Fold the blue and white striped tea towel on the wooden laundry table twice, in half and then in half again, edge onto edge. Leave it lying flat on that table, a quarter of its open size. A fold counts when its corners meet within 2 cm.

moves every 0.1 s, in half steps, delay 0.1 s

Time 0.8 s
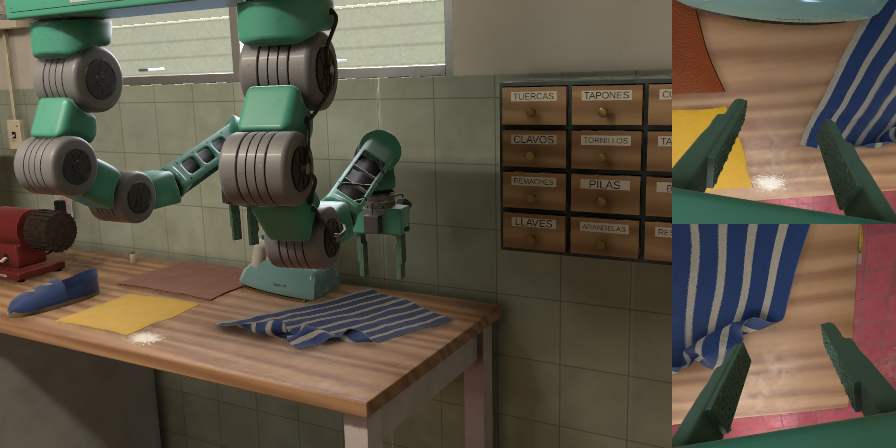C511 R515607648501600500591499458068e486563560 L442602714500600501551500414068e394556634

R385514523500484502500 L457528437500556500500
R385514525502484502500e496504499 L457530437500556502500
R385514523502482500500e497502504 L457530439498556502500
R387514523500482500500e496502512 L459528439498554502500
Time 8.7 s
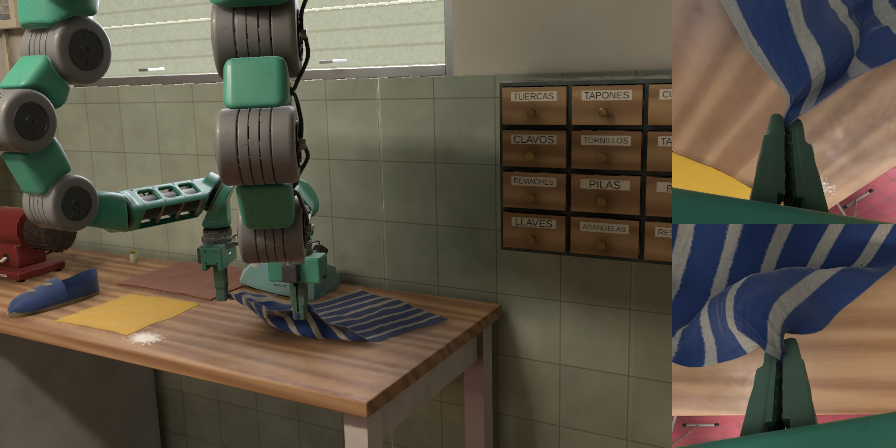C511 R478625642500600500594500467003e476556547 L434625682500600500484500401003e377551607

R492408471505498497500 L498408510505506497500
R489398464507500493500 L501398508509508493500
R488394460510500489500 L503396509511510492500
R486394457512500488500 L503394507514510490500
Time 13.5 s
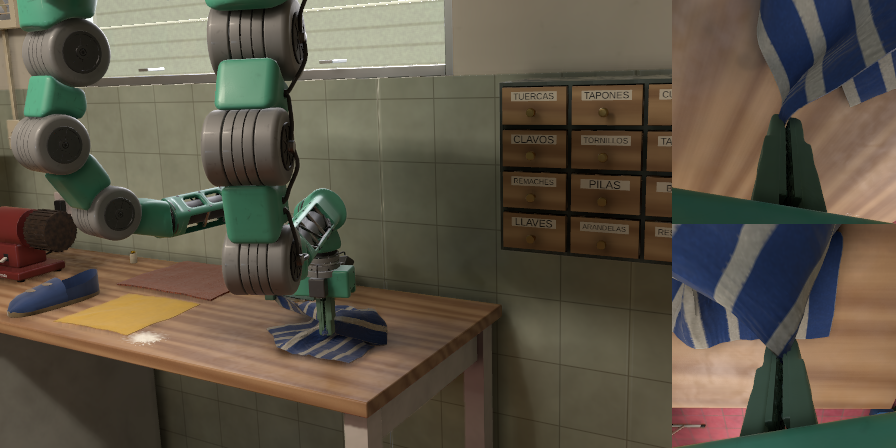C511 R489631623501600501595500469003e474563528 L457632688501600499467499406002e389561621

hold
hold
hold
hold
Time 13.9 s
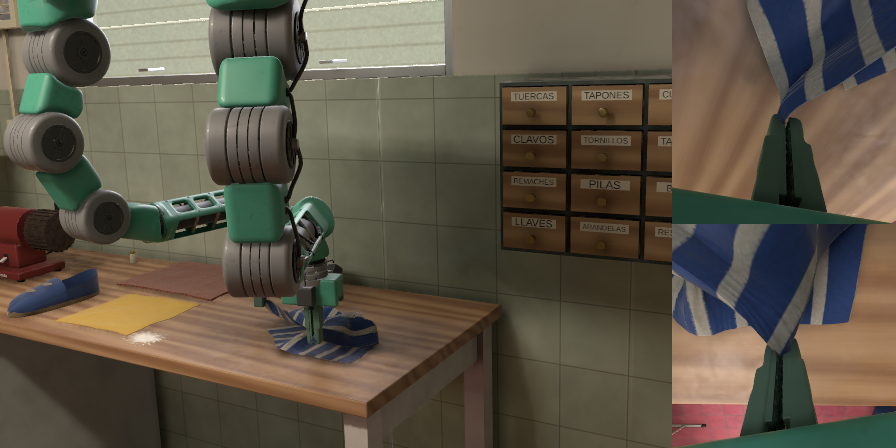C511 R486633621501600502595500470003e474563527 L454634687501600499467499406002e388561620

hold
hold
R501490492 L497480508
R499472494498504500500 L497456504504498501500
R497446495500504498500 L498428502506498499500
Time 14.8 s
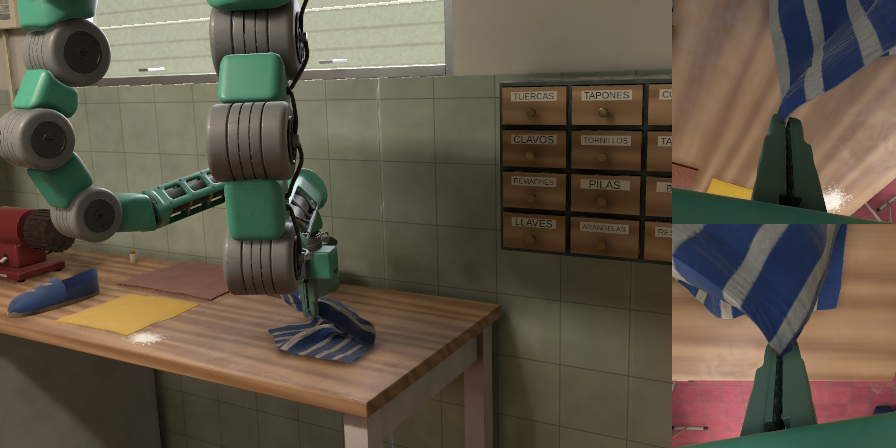C511 R485614622505600507595498468003e475561523 L453612686506600506467507406002e383558615

R491386495514502486500 L488382500516498488500
R492386497514502486500 L488384502516498488500
R491384495514500486500 L488382502516500488500
R488384496514500488500 L486382502518500489500
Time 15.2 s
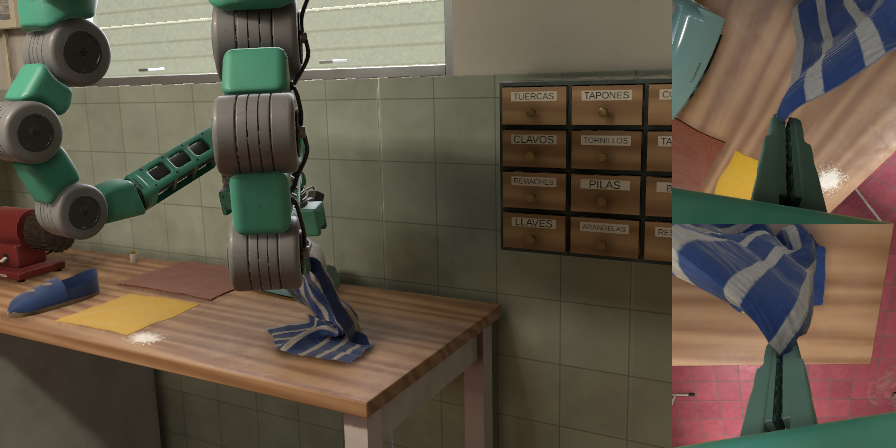C511 R483592621513598517594493468003e477558520 L451590685514598515469519407002e379556611

R487384494516502488500 L484380502518498489500
R481386491514502488500 L478384499516498488500
R477386488514502488500e519474507 L474382496516498488500
R474386488514500488500 L469384493516498488500
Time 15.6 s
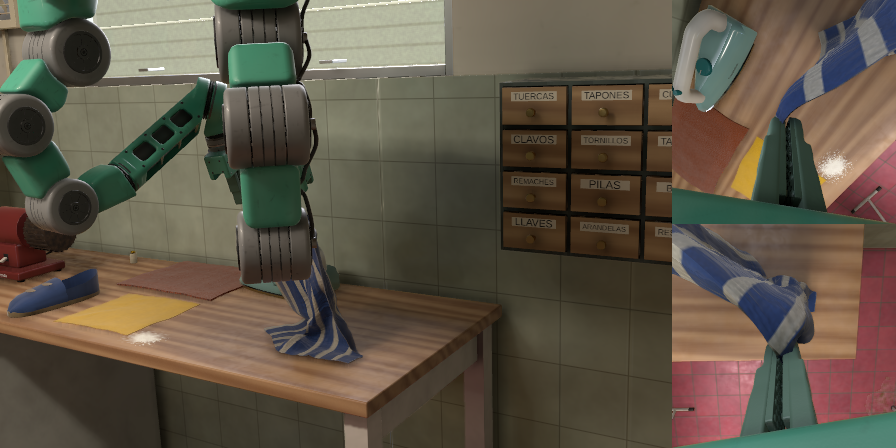C511 R479570620521594527594489467003e480555521 L448568684522594525471531410002e376553608

R472388486514502488500 L467386491516498490500
R472394486512502488500 L467392491514498490500
R474396488512502488500 L471396494514498490500
R477410490509500491500 L474410496511498492500
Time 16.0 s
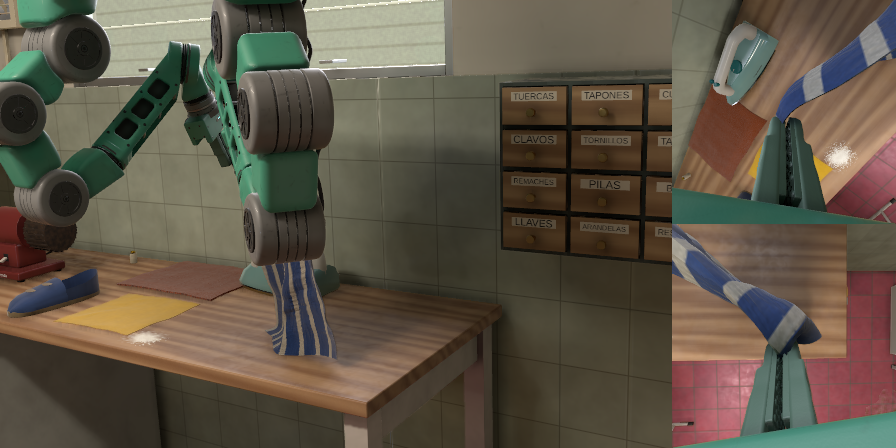C511 R474549617528590535593485465003e483548524 L442547682529590534474541413002e374548605

R481426491509500493500 L478428497509498493500
R487448492507502495500 L482446499507498497500
R491464495505502495500 L488462502507498497500
R496482497e507478497 L491480503e502500500
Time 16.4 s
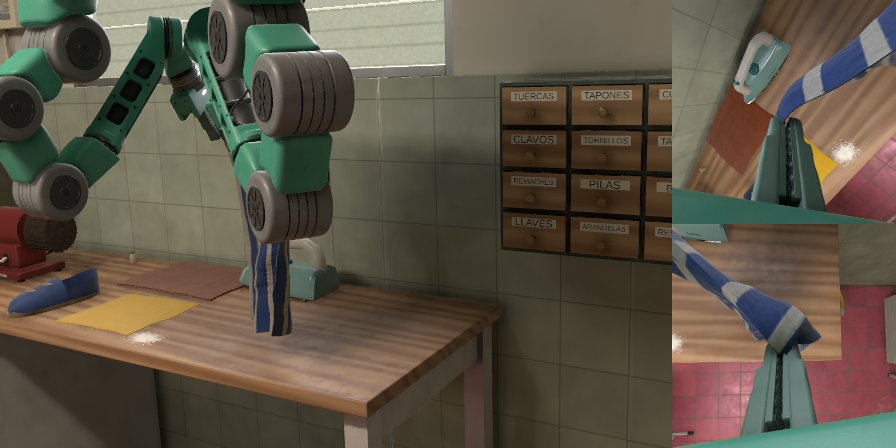C511 R470538616531587539592483465003e485542526 L439535680532587538475546415002e374546605

R500492500
hold
hold
hold
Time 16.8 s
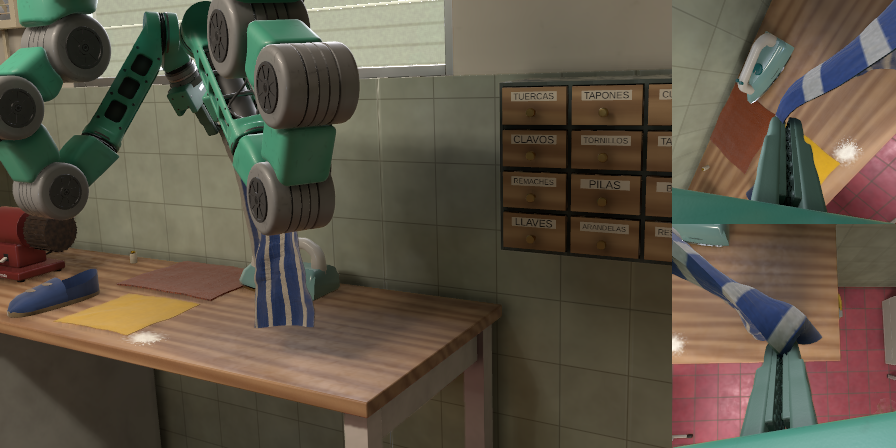C511 R470536616531586540592483465003e485540525 L438534680532586539476547415002e374546605

hold
hold
hold
hold
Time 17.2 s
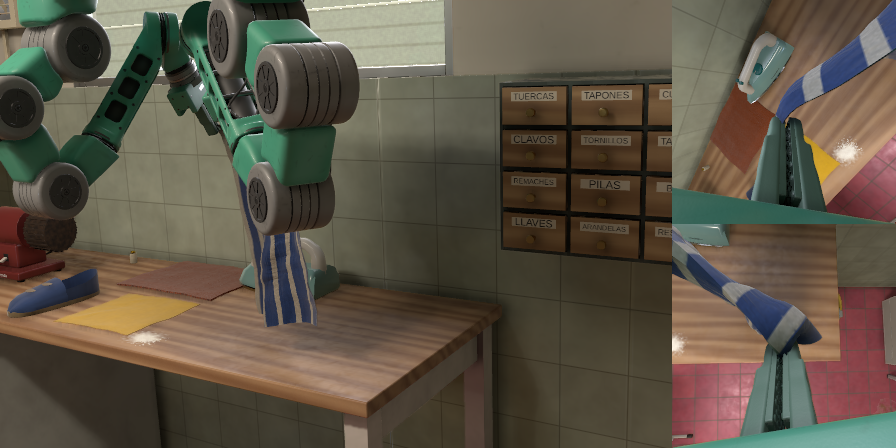C511 R470536616531586540592483465003e485540525 L438534680532586539476547415002e374546605

hold
hold
hold
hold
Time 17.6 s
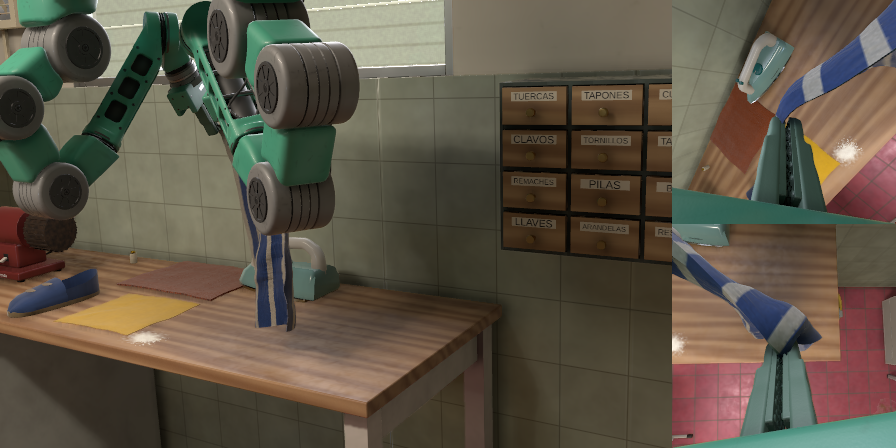C511 R470536616531586540592483465003e485540525 L438534680532586539475547415002e374546605

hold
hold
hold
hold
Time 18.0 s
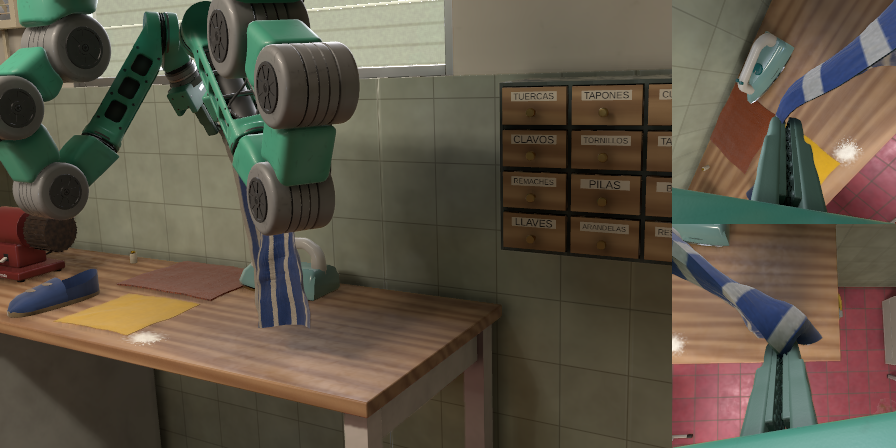C511 R470536616531586540592483465003e485540525 L438534680532586539475547415002e374546605

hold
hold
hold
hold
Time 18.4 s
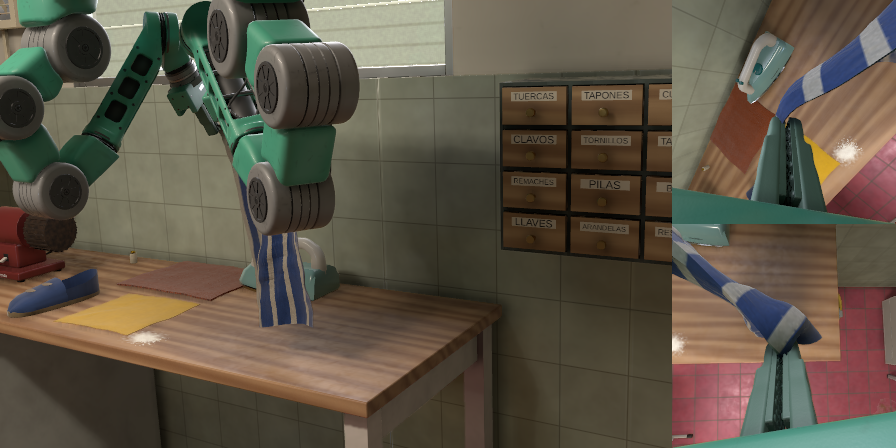C511 R470536616531586540592483465003e485540525 L438534680532586539476547415002e374546605

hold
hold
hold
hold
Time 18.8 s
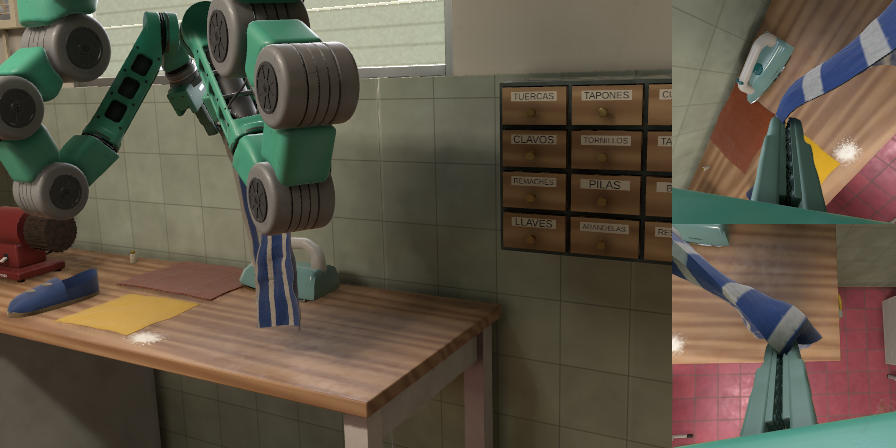C511 R470536616531586540592483465003e485540525 L438534680532586539476547415002e374546605

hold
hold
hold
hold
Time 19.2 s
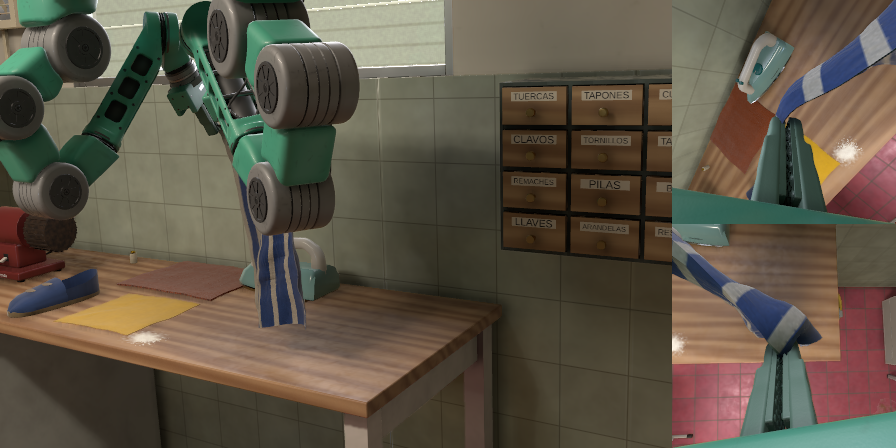C511 R470536616531586540592483465003e485540525 L438534680532586539476547415002e374546605

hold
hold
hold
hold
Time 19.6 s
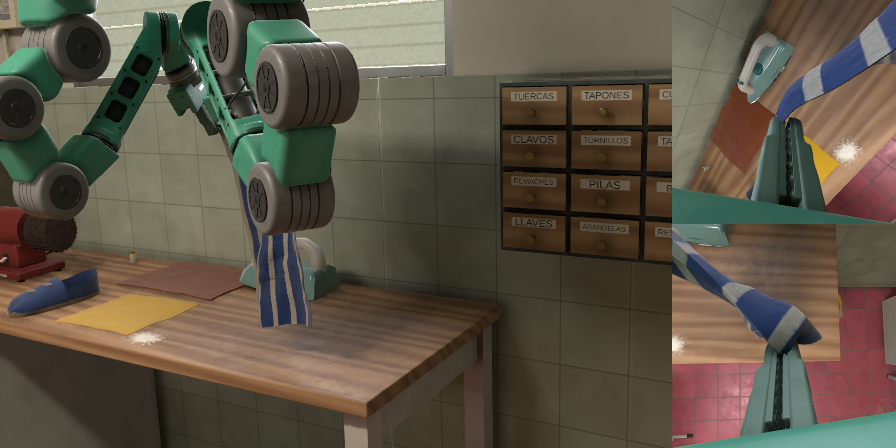C511 R470536616531586540592483465003e485540525 L438534680532586539476547415002e374546605

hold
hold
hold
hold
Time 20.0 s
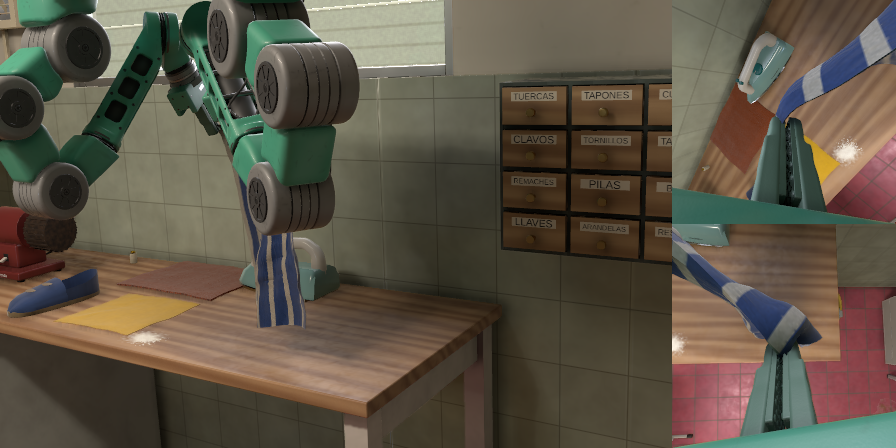C511 R470536616531586540592483465003e485540525 L438534680532586539476547415002e374546605

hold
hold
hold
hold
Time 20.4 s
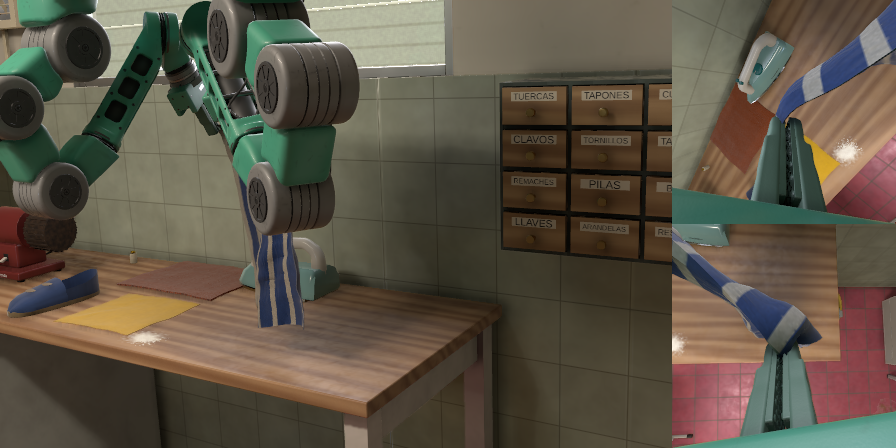C511 R470536616531586540592483465003e485540525 L438534680532586539476547415002e374546605

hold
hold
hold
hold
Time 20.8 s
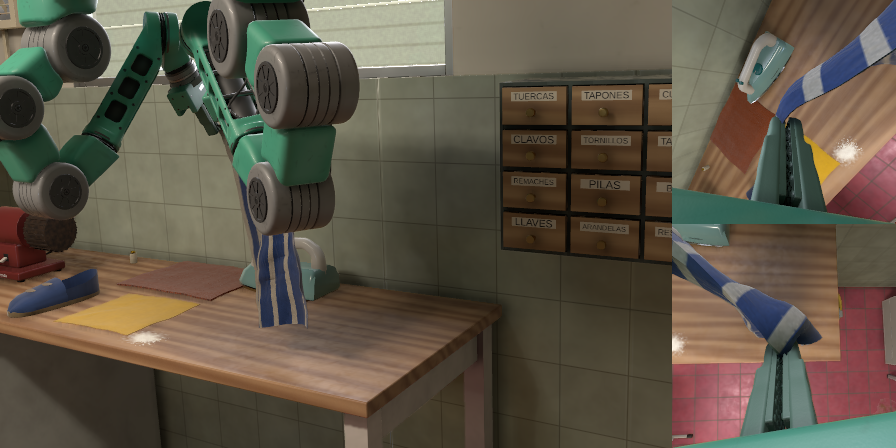C511 R470536616531586540592483465003e485540525 L438534680532586539476547415002e374546605

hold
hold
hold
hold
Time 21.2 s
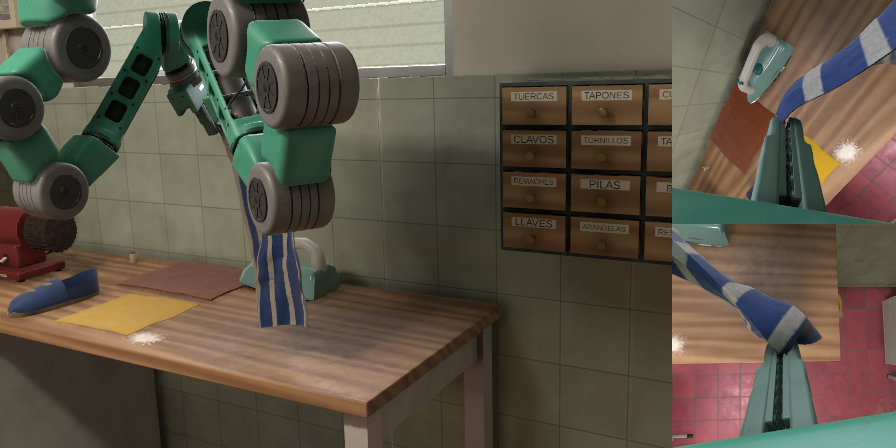C511 R470536616531586540592483465003e485540525 L438534680532586539475547415002e374546605

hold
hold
R502518498 L501500506500498502500
R504532501498500500500 L501498506
R504540501498500502500 L503496505498498502500
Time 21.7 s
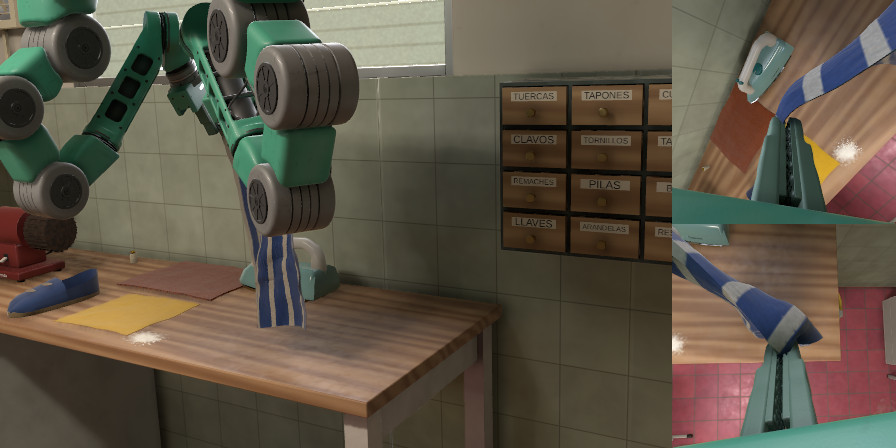C511 R470539616531586540592483465003e485542525 L439534680532587538475547415002e375545605

R504538503496502501500 L501496504
R504526501 L501498504500498502500
R504516501498502500500
R502506498
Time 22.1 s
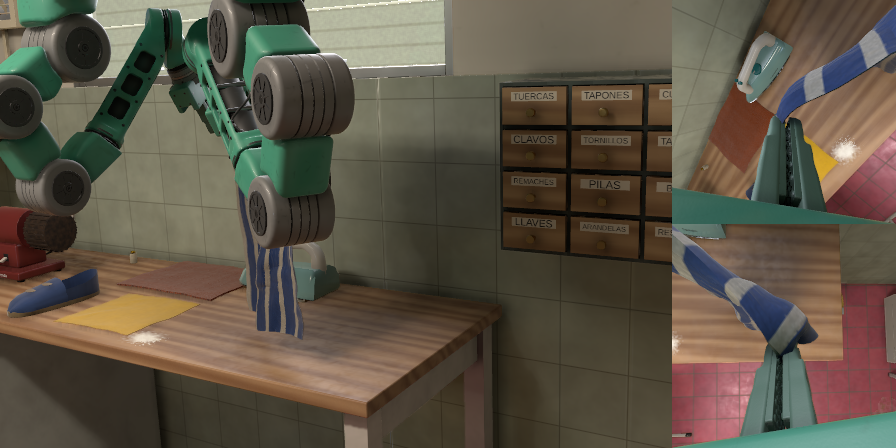C511 R471543617531587538592483465003e485545524 L439533680531587538475546415002e375544606

hold
hold
hold
hold
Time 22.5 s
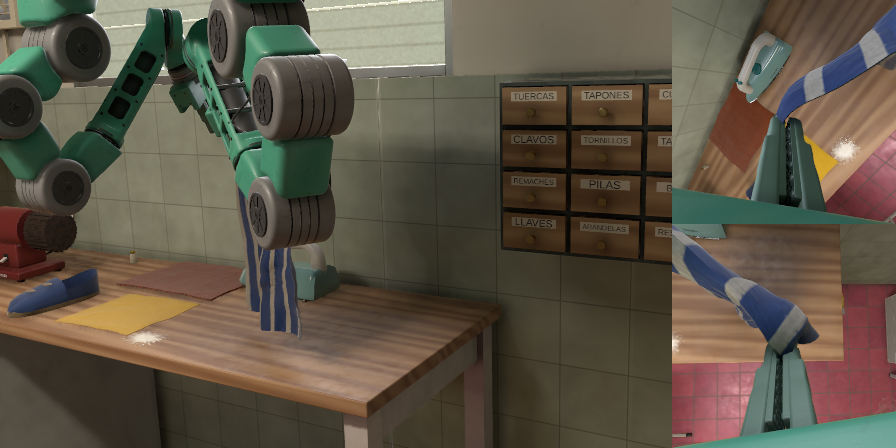C511 R470543616530587539592483465003e485545524 L439533680531587538475546415002e375544606

hold
hold
hold
hold
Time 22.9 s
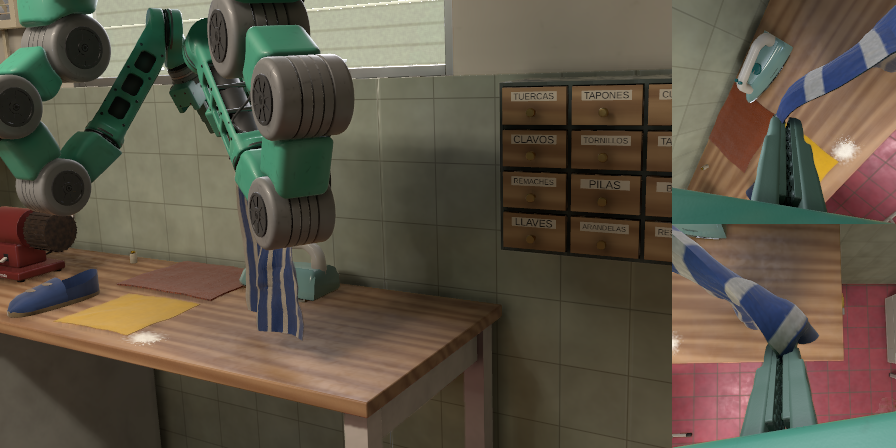C511 R470543616530587539592483465003e485545524 L439533680531587538475546415002e375544606

hold
hold
hold
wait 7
R517512507 L512510514500500502500
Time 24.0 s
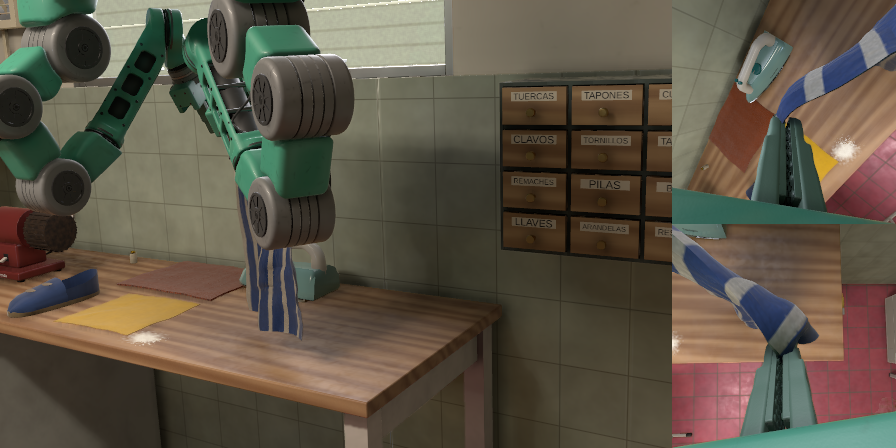C511 R470543616530587539592483465003e485545524 L439533680531587538475546415002e375544606

R532522515496502501500 L529520521498500502500
R553534524495502503500 L550530532497498504500
R565540528493502503500 L563536536495498503500
R574544533493500505500 L573542541495498505500
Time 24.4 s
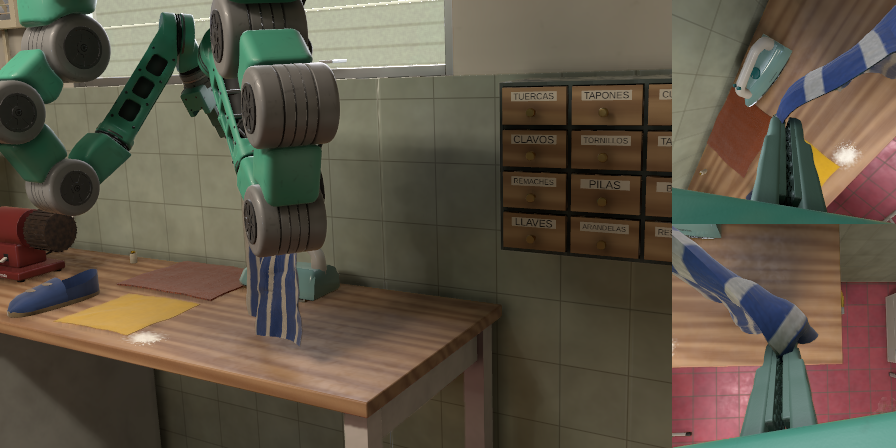C511 R478548620529589537592484465003e481549525 L447538684530589535474543414002e380545612

R577546536491500507500 L577544542493498507500
R579550536489502506500 L578548544493498509500
R580550534489502506500 L579546542491498507500
R580550534489502506500 L579546542491498507500
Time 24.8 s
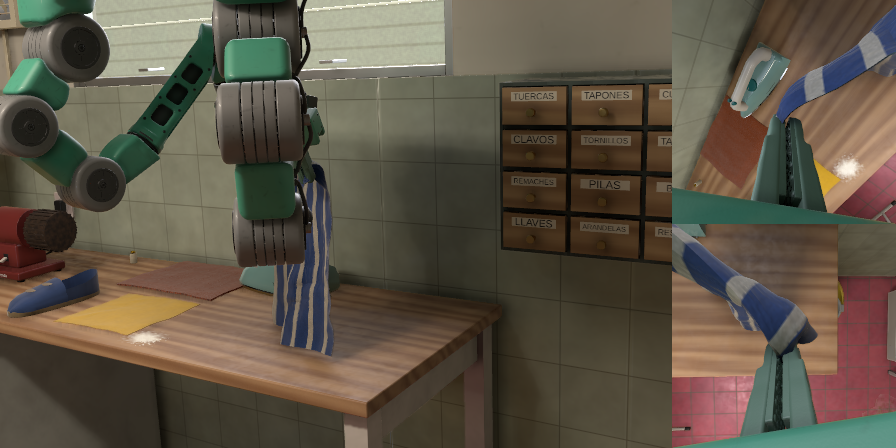C511 R492557627525592531593486466003e476553530 L462546691525592530472537411002e390546622

R581548537491500507500 L579546542491498507500
R581548537489500506500 L579546542491500509500
R581548537489502506500 L579544542491500507500
R582546535489502508500 L581542543493500507500
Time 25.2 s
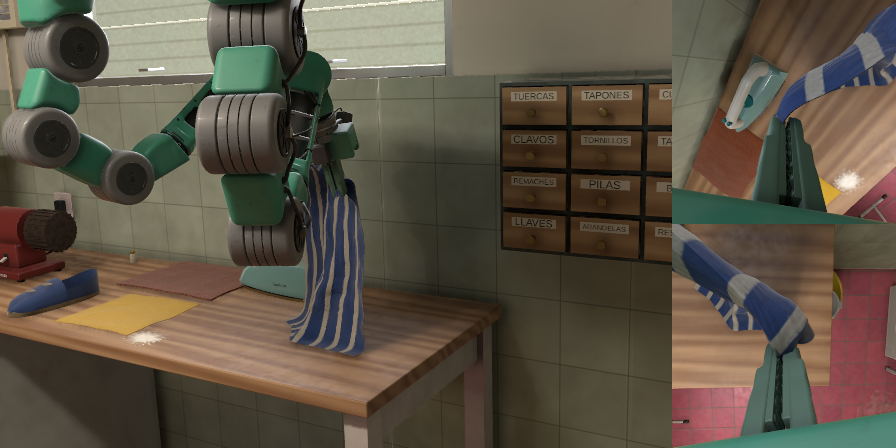C511 R506565634520595525594489467003e475555540 L476555698520595524470529409002e402544631

R583546537491502509500 L581542543491498507500
R584542535491502509500 L581540543491498509500
R583544537489502506500 L581540543491498509500
R580548534489500506500 L579544542491500507500
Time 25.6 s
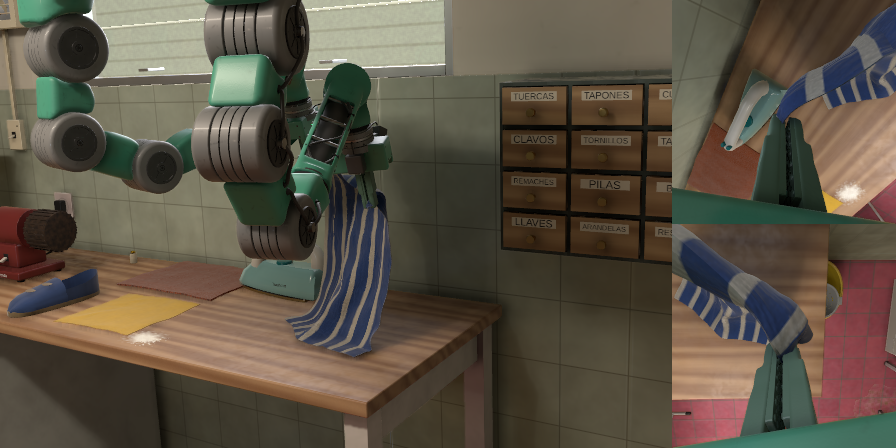C511 R521572640515597519594492467003e480555551 L491562705515597518469522407002e414540640

R576556532489500508500 L571554539491498507500
R561572523491500509500 L556568531491498507500e544474533
R548584517491502507500 L539582522493498507500
R529596508491502505500 L520594513495500505500
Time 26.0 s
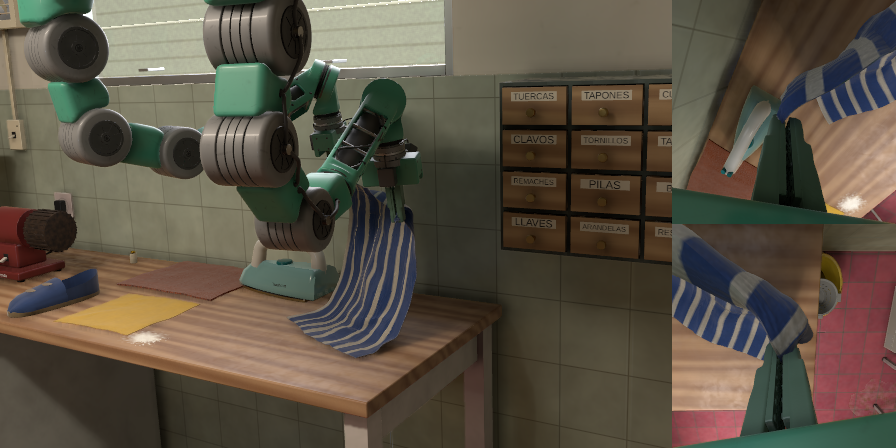C511 R532584646510599513595495468003e485555559 L503574710510599512468514406002e424535647

R518602503491502505500 L509602507495500505500
R509602497493500505500 L501600504495500505500
R501602494493500505500 L494600501493498505500
R490594488493502505500 L479596493493498505500
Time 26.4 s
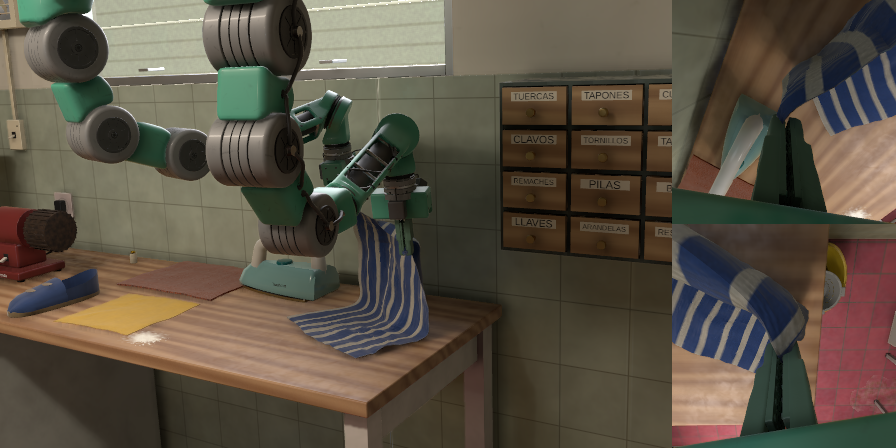C511 R534602646507599508595496469003e485558559 L504592710507599508467509406002e425538648

R476586482491502507500 L464594486491498507500
R463574474491502507500 L449584478493498507500
R454566469491500507500 L437580474493500507500
R445560465491500507500 L432570469493500505500
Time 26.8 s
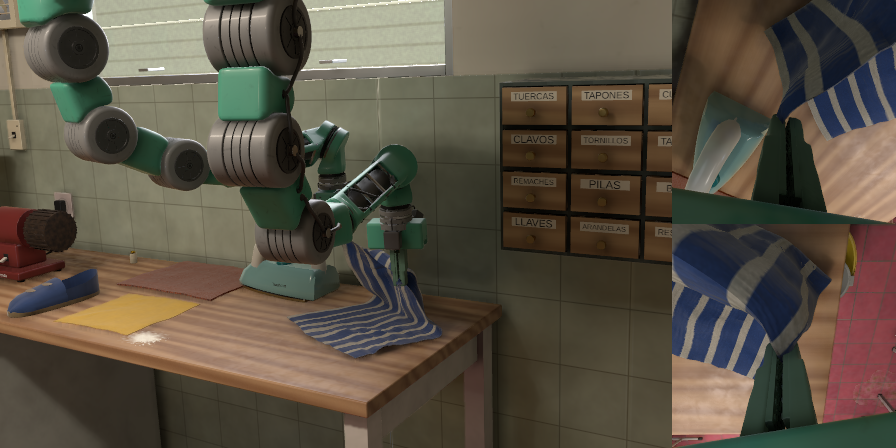C511 R527615643503600503595498468003e483560556 L496608706503600503467503406002e420544645

R439556462 L426566467
R433548461495502503500 L422556466497498504500
R428544457 L419552463
R426540456 L417548463
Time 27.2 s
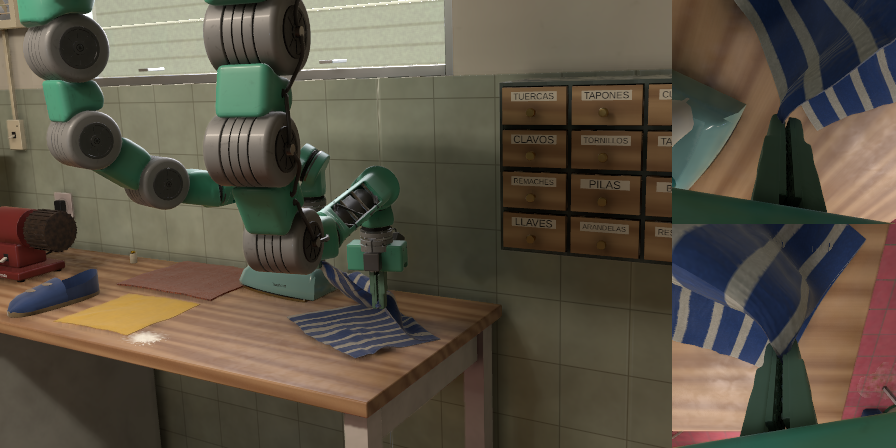C511 R515624636501600501595500468003e479562548 L482619699501600500467500405002e410551638

R425538458 L417546463
R425538458 L417544463
R427536459 L418544465
R435534462 L430538471
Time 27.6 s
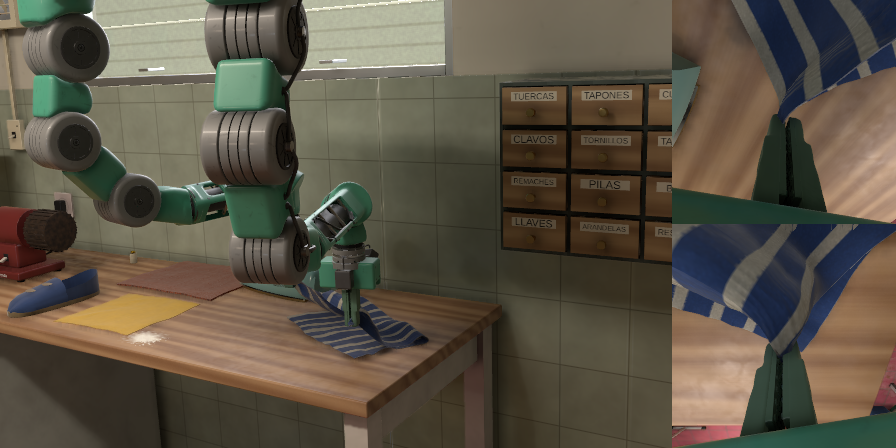C511 R501630629501600501595500468003e475563538 L467627692501600500467500405002e397557628

R448528468 L443532475
R469520479 L466520487
hold
hold
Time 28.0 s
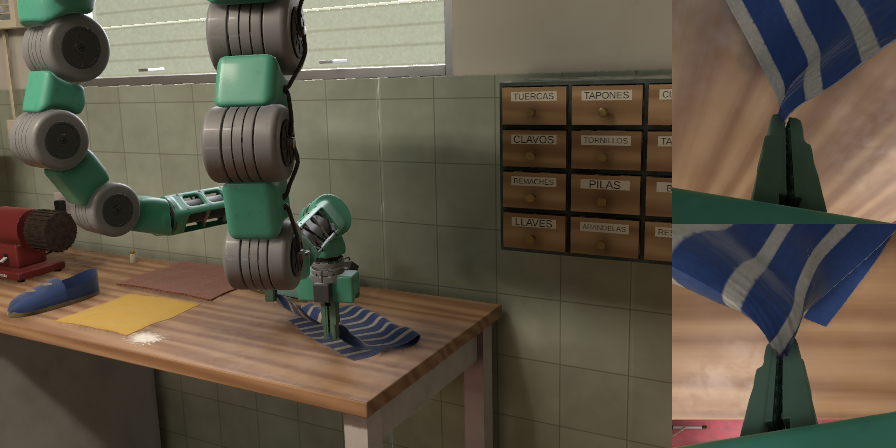C511 R494633626500600501595500468003e474563533 L460631688500600500467500405002e391558623

hold
L497502504
hold
hold
R516492500500500498500 L513486508502498498500
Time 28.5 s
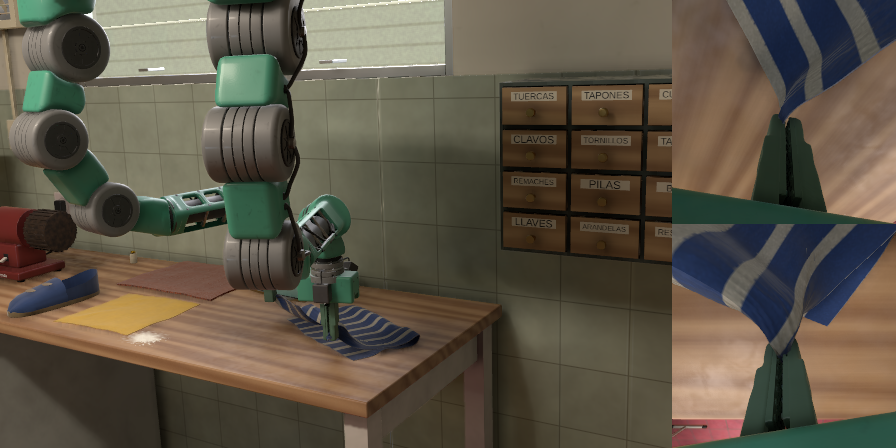C511 R494633626500600501595500468003e474563533 L460631688500600500467500405002e391558623

R531478507 L528468512
R551462514503500496500 L548446519505496497500
R562452518505498495500 L558436521507496497500
R570446519505498495500 L565428522507496495500
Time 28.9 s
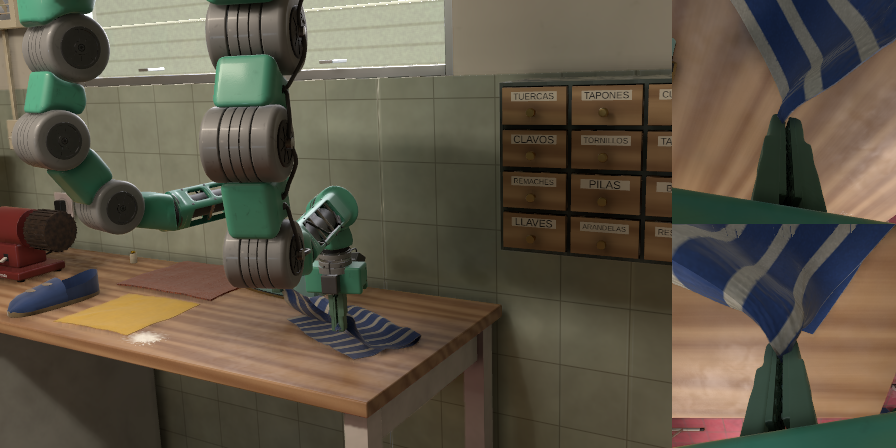C511 R501626628502600503595499470003e474562535 L467623691503600502469503405002e395557626

R572444519505498495500 L567426522507496495500
R575442526505498495500 L571424527507496493500
R573442527507498493500 L570424531509496493500
R572444529507500493500 L570428535509498493500
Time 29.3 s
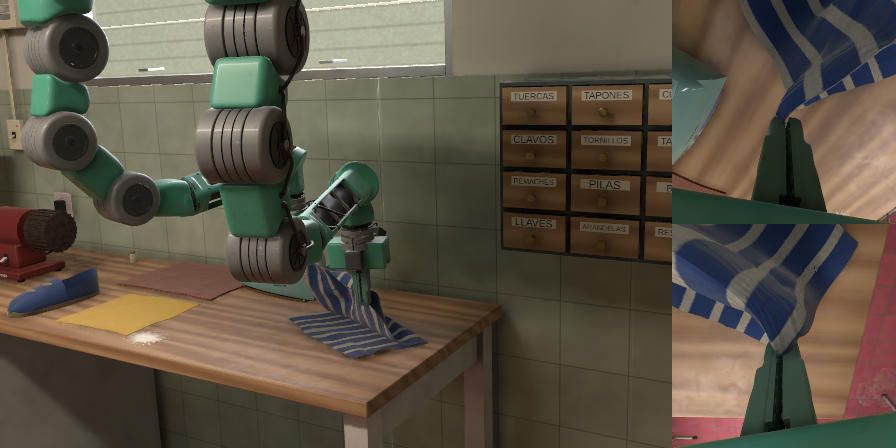C511 R514615633506600508596497472003e475562540 L479609695506600507471509405002e402554631

R570446533507502493500 L571430539509498495500
R571444537507502493500 L572430543507500495500
R571446537507500493500 L574432544509500493500
R571448537507500493500 L574436544509500493500
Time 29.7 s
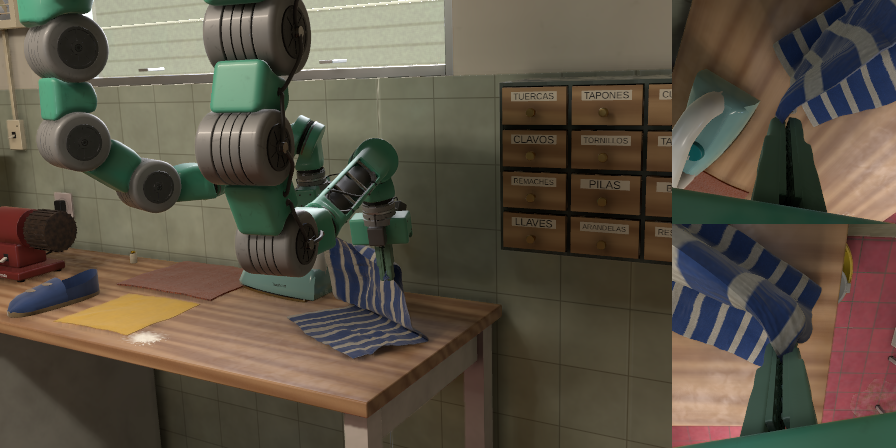C511 R526604639510599513596494471003e479561548 L493596702510599512471514405002e412549638

R571460537507502493500 L574448544509498493500
R568496535 L568484543
R558538529500500500500 L553530534500498498500
R527574508493500505500 L520572513493500505500
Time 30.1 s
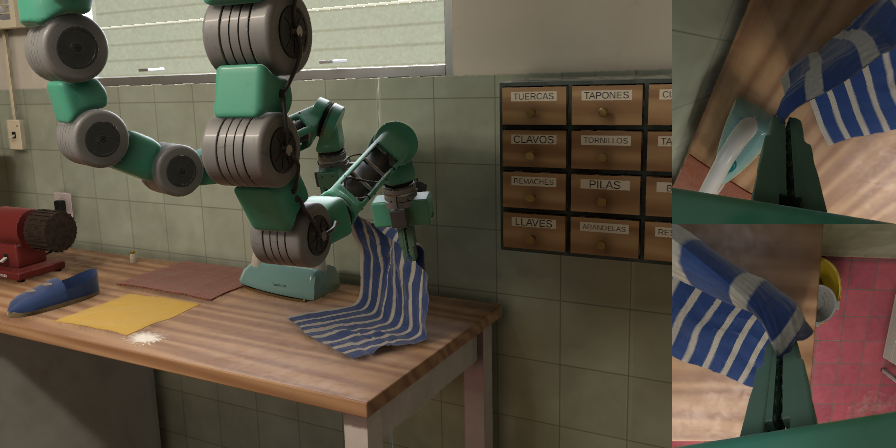C511 R538602646513598516595492471003e484560556 L506592708513598515472518406002e422543644

R495584491489500508500 L487588494491500509500
R467582475486502510500 L457590477488500510500
R453572466486502510500 L438586468488498510500
R445562463486502510500 L430578465488498510500
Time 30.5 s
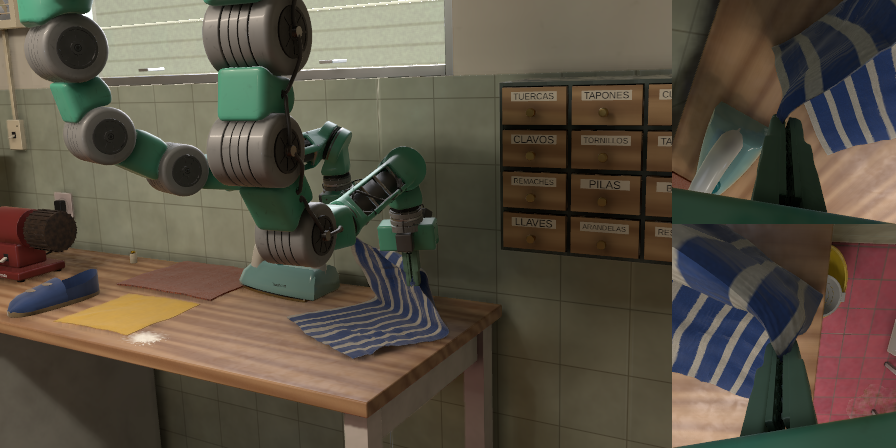C511 R534616643507599508596496471003e483561556 L501608705507599508471510405002e420546643

R441556461488500510500 L429574463488498510500
R438554458491500509500 L427568463491500507500
R434550458 L423564462493500505500
R430546457495502503500 L419562461
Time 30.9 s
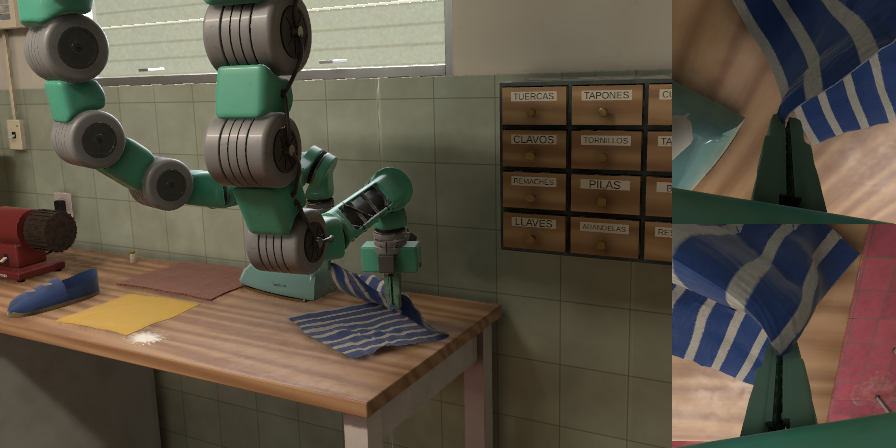C511 R523625636502600503596499472003e480562550 L487620698503600502470503405002e412552638

R428542457 L421560462
R434538458496502501500 L427554463498498502500
R439536460496500501500 L432550467497498504500
R452530468 L445540473
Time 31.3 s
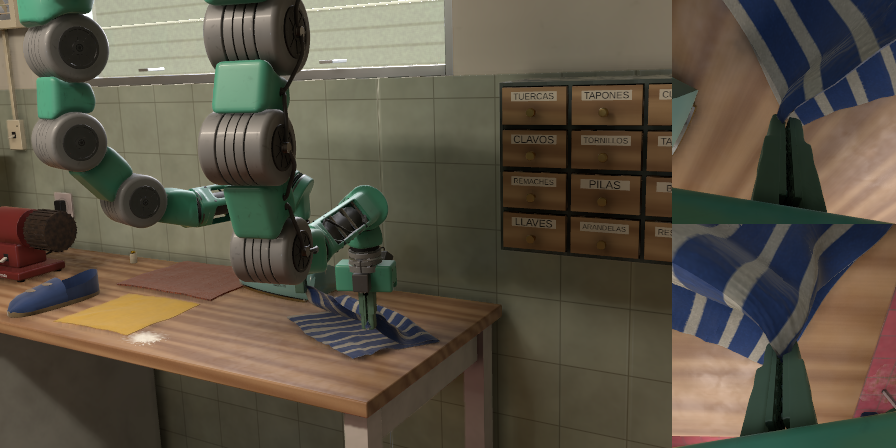C511 R510632629502600501596499471003e475563540 L474631691501600500471501404002e401557630

R467522479498500502500 L460530484
R484514487 L479516493
R493508493 L490510498
hold
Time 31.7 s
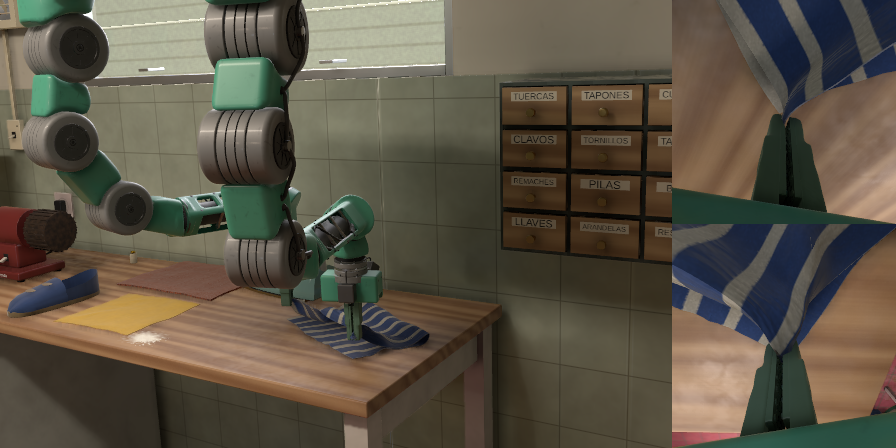C511 R505634627501600500596499472003e474563537 L469634688501600500471500404002e397559627

hold
hold
R510490502502502500500 L507482507502500500500
R519474507502502498500 L516460515504500499500
R530454515505502497500 L531432521507500495500
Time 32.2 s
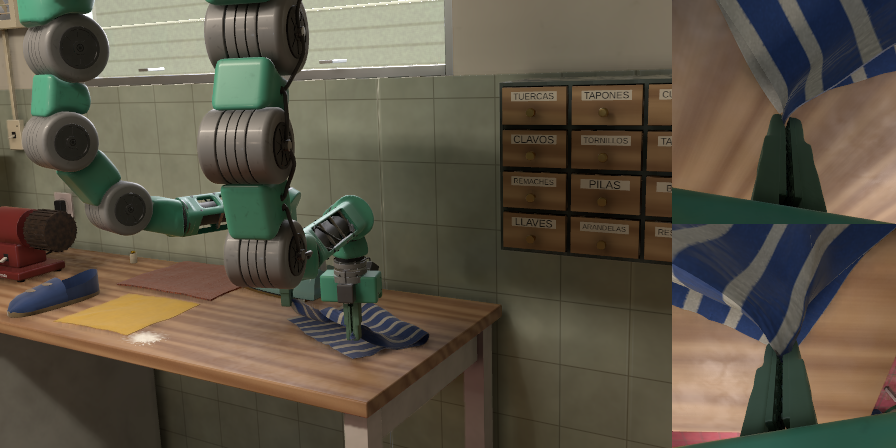C511 R506633627501600501596500472003e474563537 L469633688501600501471501404002e397558627

R535444520505502495500 L537420526507498495500
R539436522507502493500 L544410529507498495500
R545434523507500493500 L548408532507498495500
R554434529507500493500 L557410535509500493500
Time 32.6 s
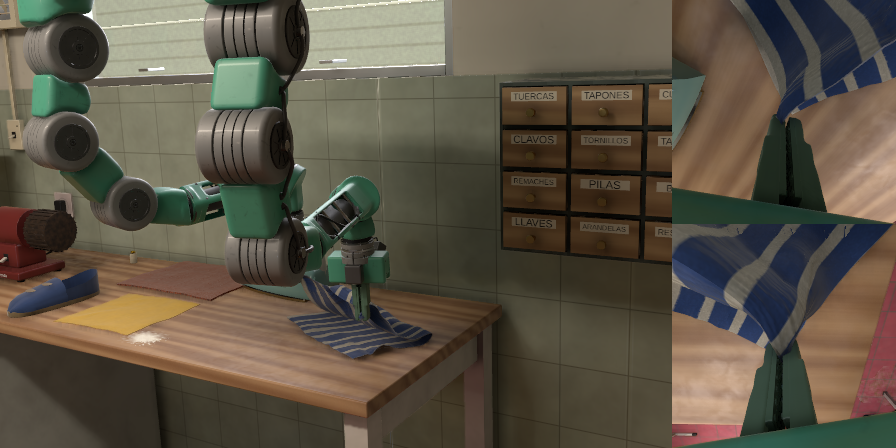C511 R512622631504600506596497471003e475562539 L477618693505600505471506405002e401556630

R564436534507500493500 L565418538509500493500
R569440537507502493500 L572424543509500493500
R573440537507502493500 L574426546509498493500
R575440540509502493500 L574426546509498493500
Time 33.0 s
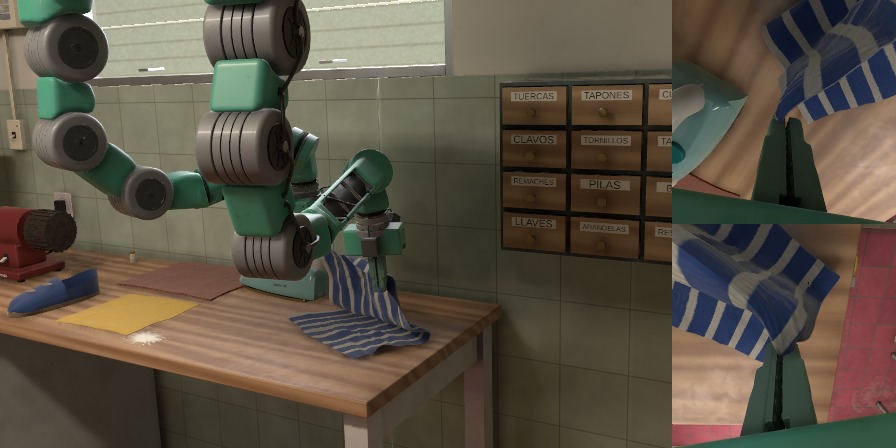C511 R523610637509599511596495471003e478561547 L489602699509599510471512405002e410551636

R575446540509500493500 L576432546509498493500
R579472540507500495500 L578460546509500495500
R579502540 L574496544
R559546527498502502500 L550544530500500500500
